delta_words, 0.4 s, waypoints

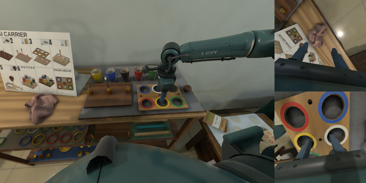R 115 373 344, -1 100 1, -6 -1 100, 56. L -458 175 231, 3 99 13, -73 11 -68, 70. Base. Head -14 46. Camera 1211, 0 72 70, 100 0 0

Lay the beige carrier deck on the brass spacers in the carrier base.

R down 3 tipaway 0 close 25 L right 0 B500500500 E500500
